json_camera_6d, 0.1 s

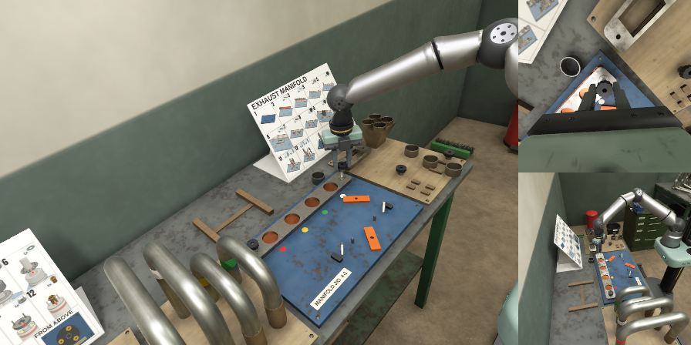R 263 -28 1006, 17 80 58, 99 -15 -7, 31. Base. Camera 675, -16 -80 -58
{"arm": {"position": [0.263, -0.028, 1.006], "rotation": [-0.028, -0.586, 0.810, 0.986, -0.150, -0.075], "gripper": 0.031}, "base": [0.000, 0.000, 0.000]}

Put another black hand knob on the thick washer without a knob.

{"arm": {"position": [0.264, -0.021, 1.011], "rotation": [-0.034, -0.585, 0.810, 0.986, -0.154, -0.069], "gripper": 0.000}, "base": [0.000, 0.000, 0.000]}
